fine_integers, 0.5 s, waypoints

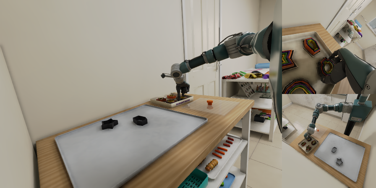R 536 -559 890, 0 0 -100, 10 -100 0, 45, tips 15 5 125, 15 86 126, 6 45 63, -10 43 56, -22 41 51. Base. Camera 128 314 1147, 65 -73 -21, -75 -65 -12
53575,-55943,88976,31378,1536,-31,4549,1546,511,12457,1529,8598,12570,621,4522,6285,-1049,4290,5559,-2213,4145,5081,0,0,0

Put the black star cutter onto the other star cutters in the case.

53613,-55894,90521,31377,1533,-30,4976,1546,311,12457,1529,9074,12572,621,4522,6885,-1049,4190,5959,-2213,4045,5381,-3,43,2
